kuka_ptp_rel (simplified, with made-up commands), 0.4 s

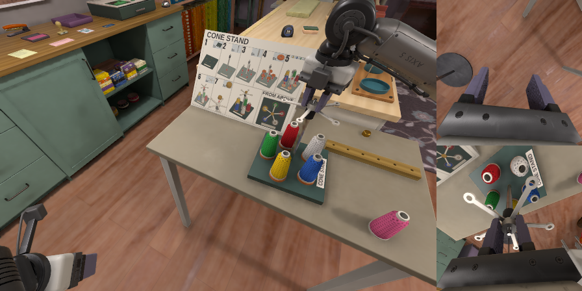R joints 125 72 -101 101 -75 109 -73, 442 -453 255, 0 0 -100, -97 -24 0, 24. L joints 104 48 -105 128 78 -71 58, 455 164 79, 30 -12 -95, -41 -91 -1, 66. Torso joints 497. Base. Head -32 47. Camera 228 -42 526, 58 -36 -73, -53 -85 0

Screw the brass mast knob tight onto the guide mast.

R: PTP_REL {A1 0.03, A2 -0.03, A3 0.03, A4 -0.05, A5 0.02, A6 0.05, A7 -0.01}
R: GRIP(39.3)
